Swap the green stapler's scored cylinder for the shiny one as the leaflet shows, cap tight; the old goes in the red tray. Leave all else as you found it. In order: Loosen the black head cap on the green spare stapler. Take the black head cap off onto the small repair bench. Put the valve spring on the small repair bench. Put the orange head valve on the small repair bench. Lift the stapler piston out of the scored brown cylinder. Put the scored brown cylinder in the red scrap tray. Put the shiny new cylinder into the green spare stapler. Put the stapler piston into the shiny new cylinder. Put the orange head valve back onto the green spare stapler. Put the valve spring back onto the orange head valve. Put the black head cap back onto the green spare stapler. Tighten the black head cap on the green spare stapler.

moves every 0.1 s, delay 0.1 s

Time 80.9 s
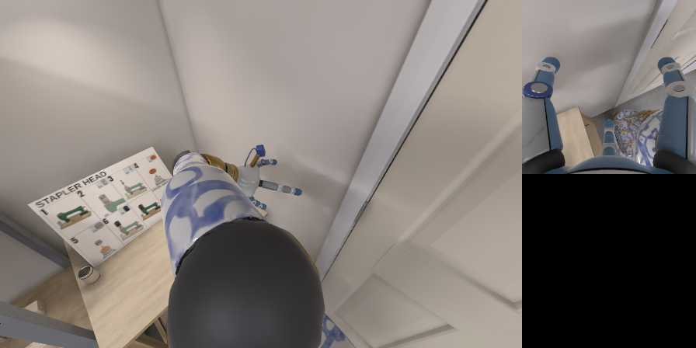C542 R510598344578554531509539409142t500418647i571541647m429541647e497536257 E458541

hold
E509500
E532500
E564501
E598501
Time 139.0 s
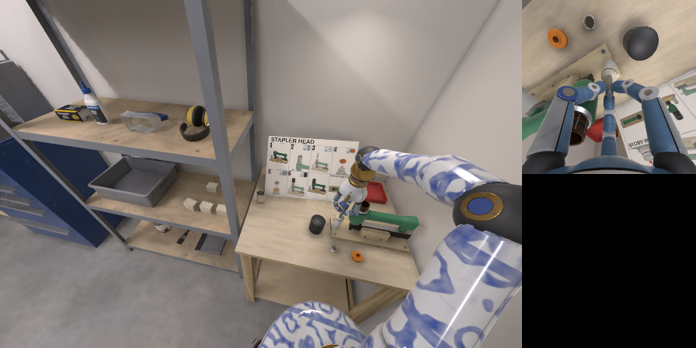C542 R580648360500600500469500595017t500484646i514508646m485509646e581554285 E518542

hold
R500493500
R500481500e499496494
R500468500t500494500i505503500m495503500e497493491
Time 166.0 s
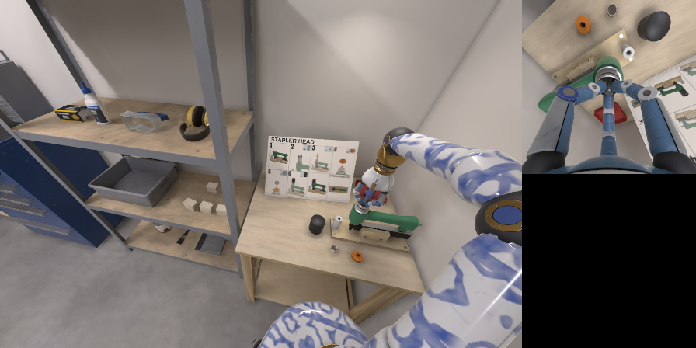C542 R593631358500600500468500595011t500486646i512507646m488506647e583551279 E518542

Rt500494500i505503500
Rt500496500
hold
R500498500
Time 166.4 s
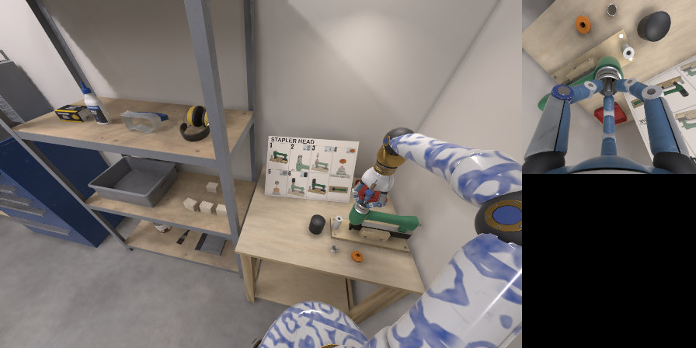C542 R593631358500600500468500595021t500481646i516509646m484509646e583551279 E518542

R500489500m498501501
R500479499m499501500
R500477496500504500500
R500481490500509500500t500497501i503502501m498502500
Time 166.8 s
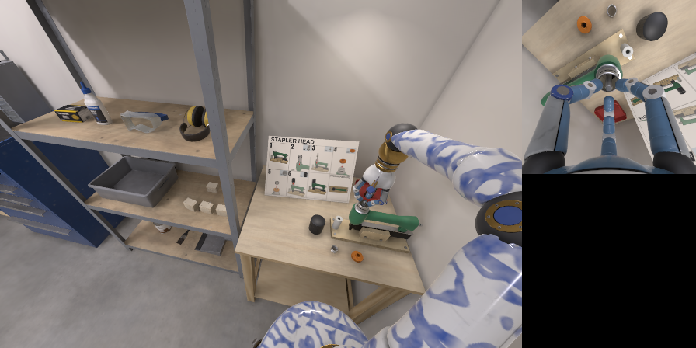C542 R593626357500600500469500595023t500481646i517510646m483510647e581549278 E518542

R499491479500512500500t500491500i508505500m493504500e493488481
R499500468500514500500t500486500i512507500m488507500
R498510460500515500500t500487500i511506500m489506500
R498518457500516500500t500492500
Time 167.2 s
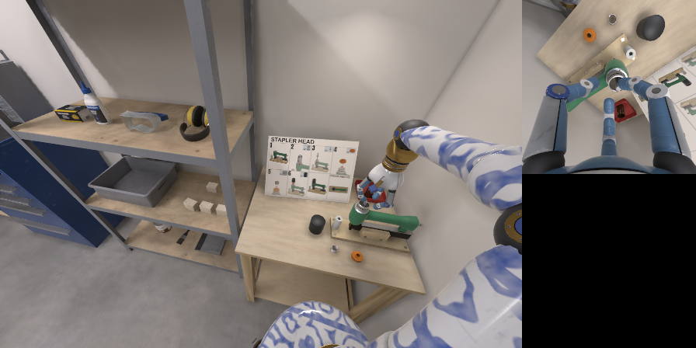C542 R593623349501600500484500599037t500473647i523513646m477513647e578545271 E518542

R498529460500517501500
R499538467499517501500
R500544478499516501500
R499549486500515500500
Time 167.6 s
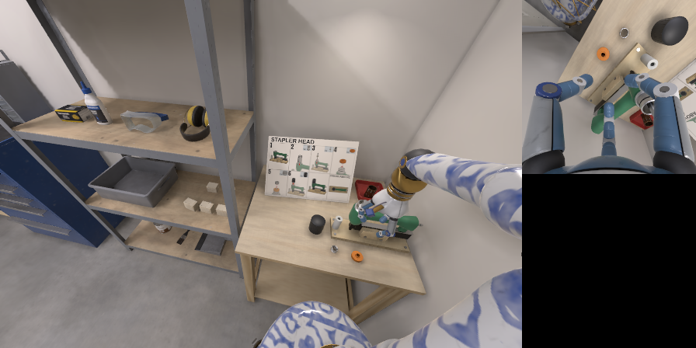C542 R593635333500600500509500600053t500465647i530517647m470517647e571539262 E518542

R499551493500513500500
R499550498500510500500
R500547500500506500500
R499541500e520516518
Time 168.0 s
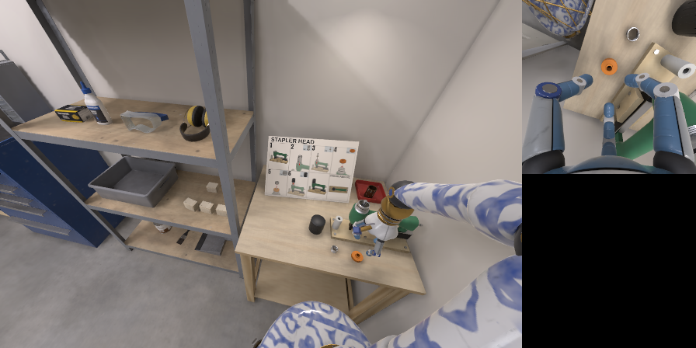C542 R592659329500600500529500596054t500465647i530517647m470517647e579545269 E518542

R500531500
R500520500
R500510500
hold
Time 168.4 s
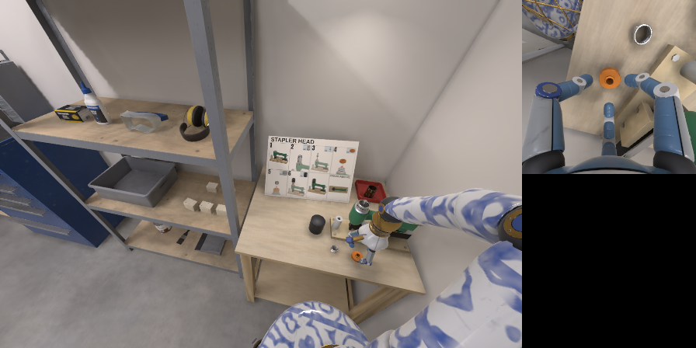C542 R592670329500600500530501595054t500465647i530517647m470517647e584549274 E518542

hold
hold
hold
R499508500
R499517500m501500500
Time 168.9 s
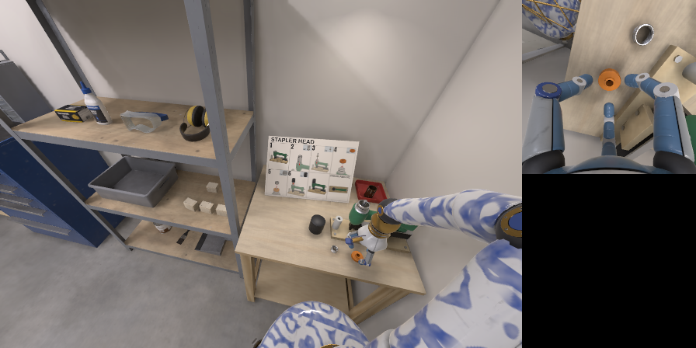C542 R592671329500600500530500595054t500465647i530517647m470517647e584550275 E518542

R500519501t500504499i495497499m505497499
R500516500t500502500i498499500m502499500
R500509500t500507500i494497500m506496500
Rt500510500i492496500m508495500
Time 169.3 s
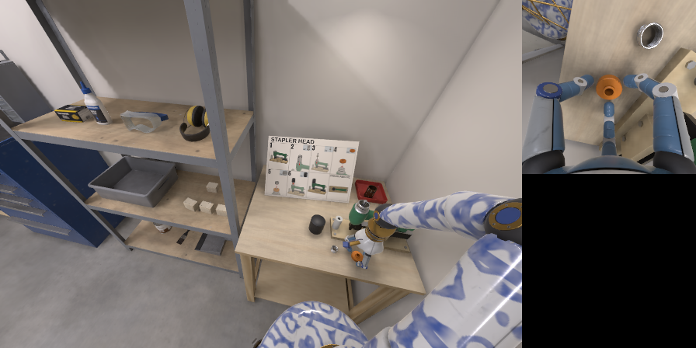C542 R592679329500600500530500595048t500467646i527516646m473516646e586553279 E518542

Rt500503500i495497499m505497499
Rt500501500i499499500m501499500
Rt500503499i496498499m504498499
Rt500509497i490495496m510495496
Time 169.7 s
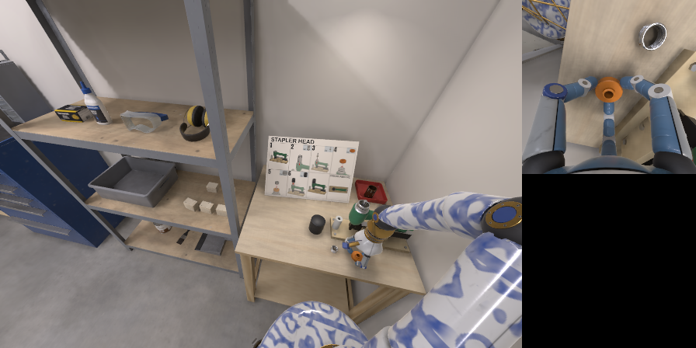C542 R592679329500600500530500595039t500472647i524513646m476513646e586553279 E518542

Rt500513495i485491493m516491493
R500498500i485491493
R500488500t500511496
R500475500500499500500
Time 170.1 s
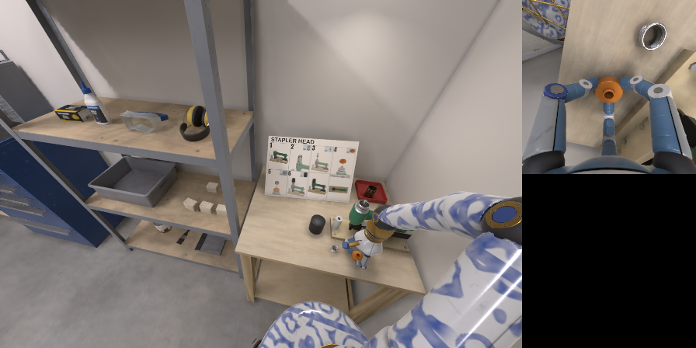C542 R592678329500600500530500595035t500474646i522513646m478512646e585552277 E518542

R500461499500495500500
R500451500500490500500
R500446500500485500500
R500444501499482500500
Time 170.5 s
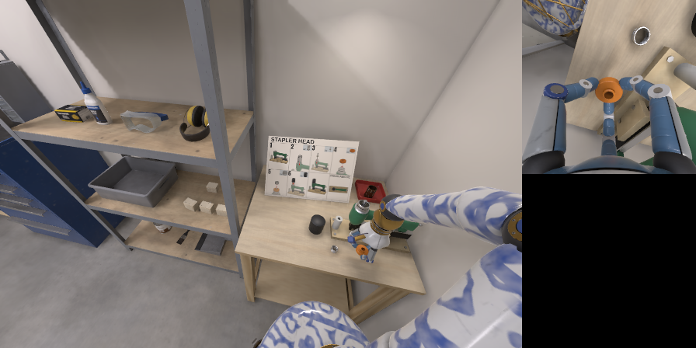C542 R592660329501600501520499598035t500474646i522513646m478512646e578544267 E518542

R500444502499480500500e483487478
R501444505499479501500
R502446512499480501500
R501451522499481500500
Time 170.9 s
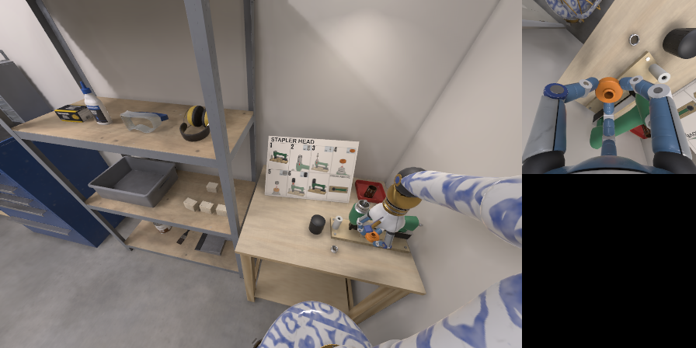C542 R592637330501600500491500600035t500474646i522513646m478512646e571539260 E518542

R502460535500483500500
R503472545500486501500
R503484548500492501500
R502495544
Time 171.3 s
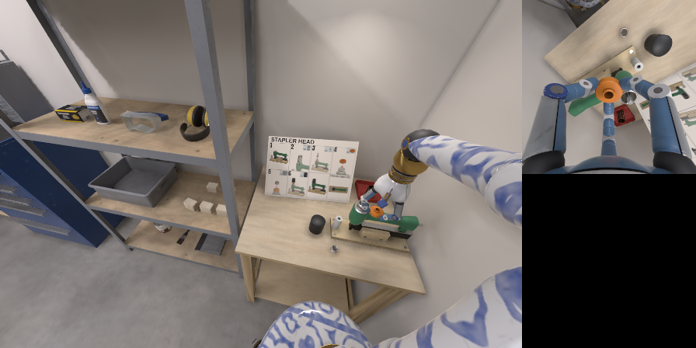C542 R593621346500600500469500595035t500474646i522513646m478512646e579545269 E518542

R501506531
R501513518
R501510507
Ri487491494m515493493
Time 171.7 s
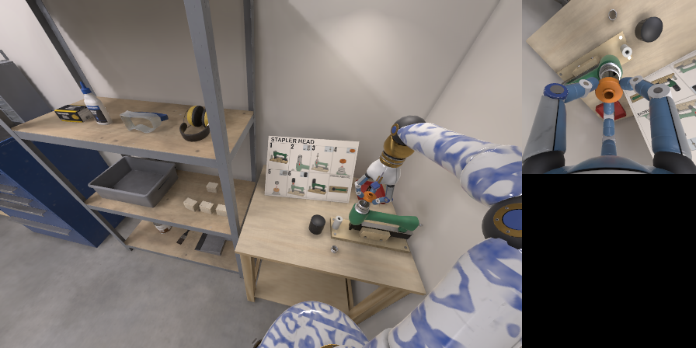C542 R593623356500600500468500595035t500474646i522513646m478512646e582550277 E518542

hold
hold
R500504501
R499509501
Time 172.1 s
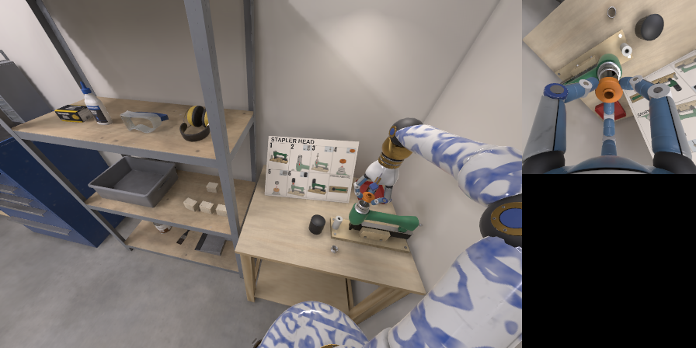C542 R593624357500600500468500595035t500474646i522512646m478512646e582550278 E518542

R499510500
R500509500
R500509500
R500510500
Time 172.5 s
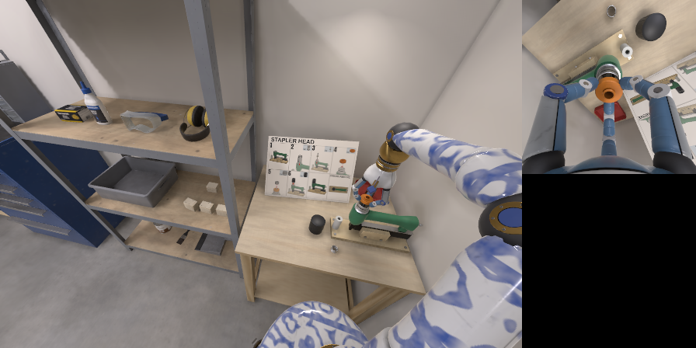C542 R593628357500600500468500595035t500474646i522512646m478512646e583551278 E518542

R500510500e505503501
R500508500e505503501
R500505500
hold
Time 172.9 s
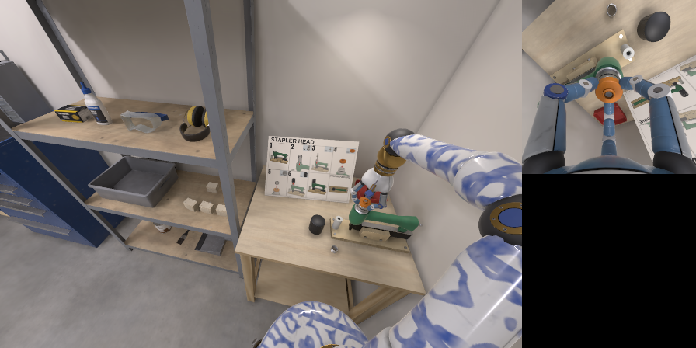C542 R593632357500600500468500595035t500474646i522512646m478512646e584552279 E518542

hold
Rt500508497i489494496m511494496
Rt500503499i496498499m504498499
Rt500499500i501500500m499500500
Rt500499500i501500500m499501500
Rt500498500i502501500m499501500
Rt500498500i502501500m498501500
Rt500495500i505503500m495503500
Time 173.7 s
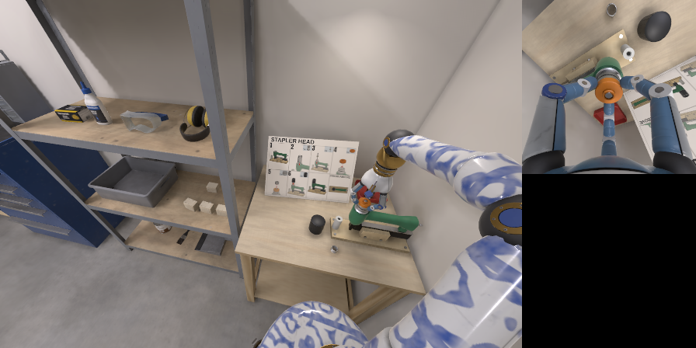C542 R593633357500600500468500595040t500472646i524514646m476514646e585552279 E518542

Rt500495500m495503500
hold
Ri502502500
R500497500
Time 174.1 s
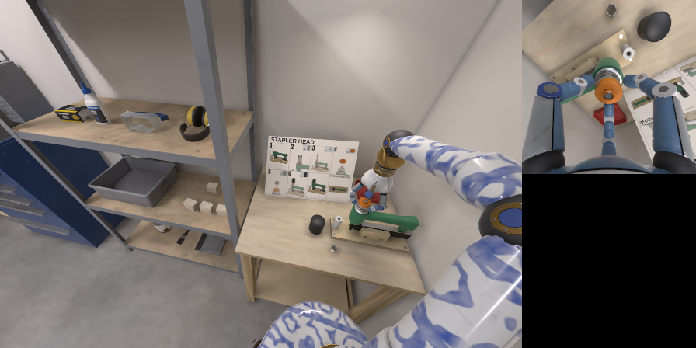C542 R593633357500600500468500595050t500467646i529516646m471517646e585552279 E518542

R500488499
R500478499m499500500
R498474498500503500500
R495477495499506500500t500501500i498499500m502499500
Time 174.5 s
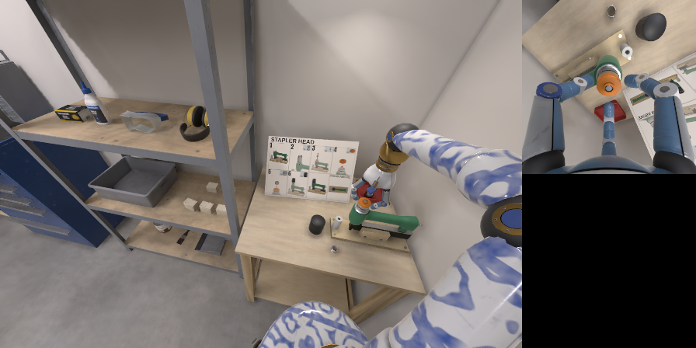C542 R593625357500600500470500595051t500467646i529517646m471517646e583550277 E518542

R487487487499508500500t500504500i496498500m504498500
R478499478500509500500
R471509471500510500500i497498500m504498500
R467517468500510500500t500500501i499499500m501499500
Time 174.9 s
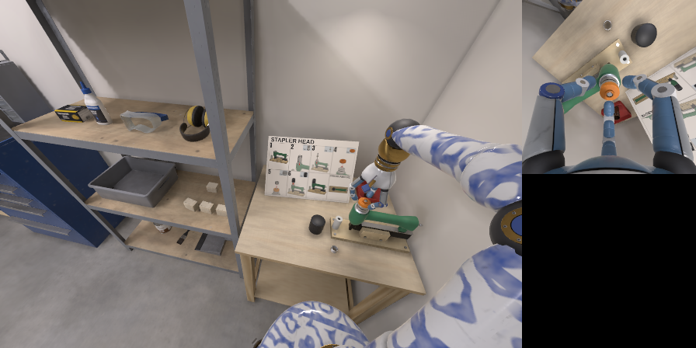C542 R585624349501600500483500598043t500470646i526515646m474515646e575543270 E518542

R469528470500510500500t500504499i494496498m506497498
R474538474499511501500t500500501i501500500m500500501
R482546482499511501500t500504499i495497499m506497499e501501501
R489550489500510501500t500500501i501501501m499501501
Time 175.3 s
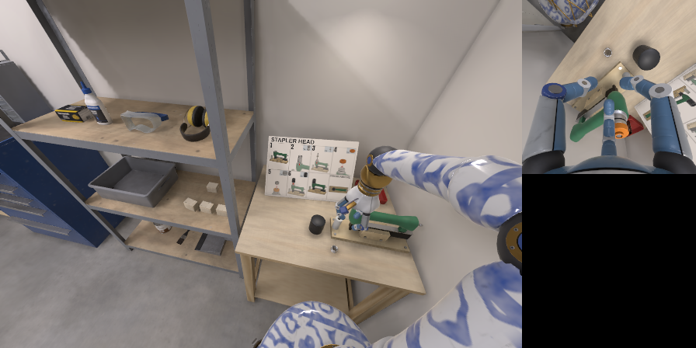C542 R574639338501600500499500600038t500472646i524513646m477513646e569540266 E518542

R494552495500508501500t500504499i496498499m504498498
R497552498500506500500t500499501i502501501m498501501
R500549500500503500500m498501501
R500543500i502501501
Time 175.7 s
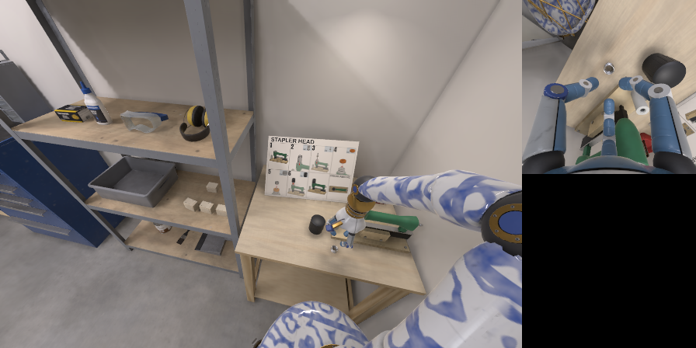C542 R572661336500600499508501600037t500473647i523513646m478513646e575546275 E518542

R500533500
R500521500
R500510499
R500503500
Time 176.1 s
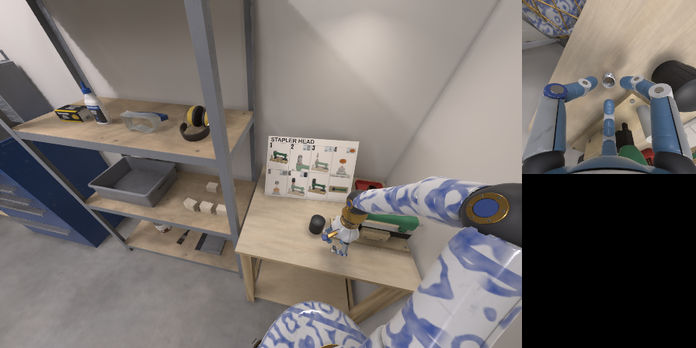C542 R572671336500600499508501600038t500472647i524513646m477514647e578549281 E518542

hold
hold
R500507499
R500514499t500502500i499500500m501499500
R500516500t500504499i496498499m504497499
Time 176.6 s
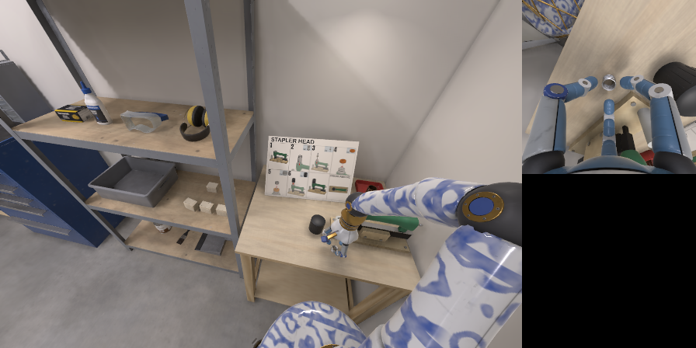C542 R572675336500600500508500600038t500473647i524513646m477514647e579551283 E518542

R500514500t500501500i499500501m501499500e506508508
R500509500
Rt500499500
Rm499501500
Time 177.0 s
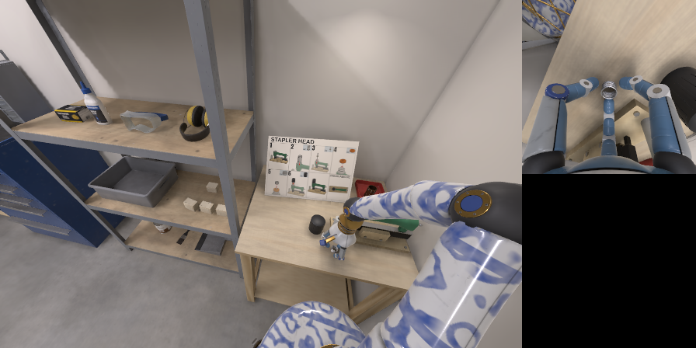C542 R572679336500600500508500600035t500474647i522513647m478512647e580553285 E518542

Rt500503500i497498500m502499500
Rt500509500i494497499m507496500
Rt500511500i494497499m509495500
Rt500505500i495497500m505497500
Rt500504500i496497500m504498500
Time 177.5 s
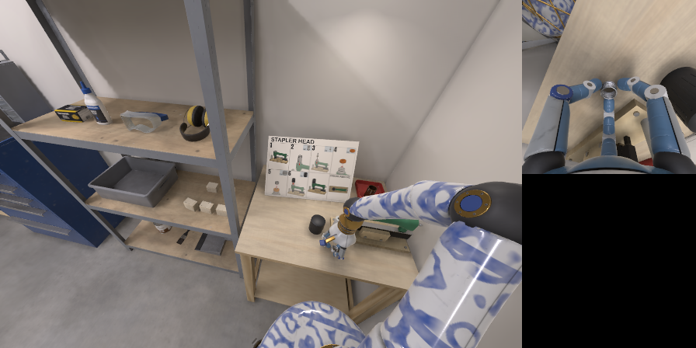C542 R572679336500600500508500600024t500481647i518511647m483510647e580553285 E518542

Rt500503498i495497498m505497497
Rt500508496i491495495m509495495
Ri491495495m510495495
R500498499m509495496
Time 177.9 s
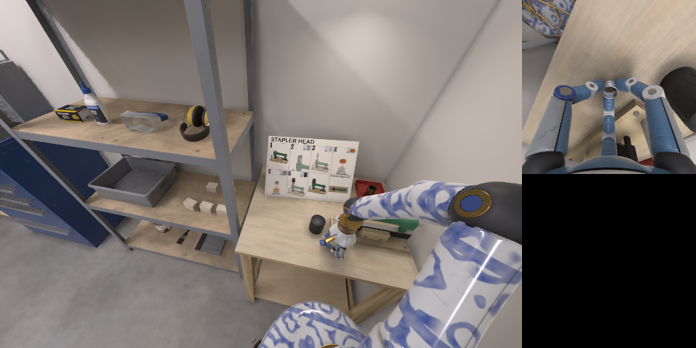C542 R572679336500600500508500600021t500483646i517510647m484509647e580553285 E518542

R500487500t500506497
R500474500
R501461500500497500500
R501452500500493500500t500507497i491494495m510495495
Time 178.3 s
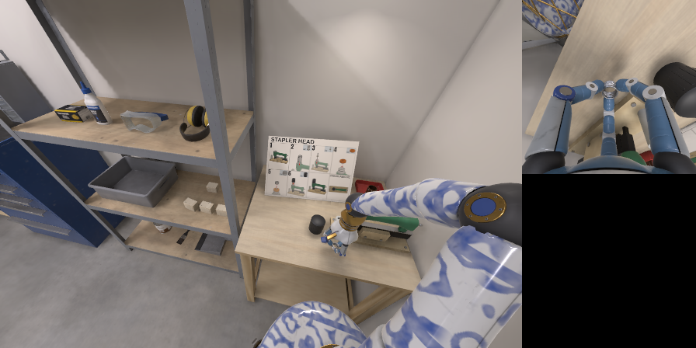C542 R572671336500600500507500600021t500483646i517510646m484509647e579550282 E518542

R500446500500490500500t500508496i490493494m511494494
R500444500500489500500t500509496i489493494m513493493
R502444502499488500500
R504445504499487500500m512494494
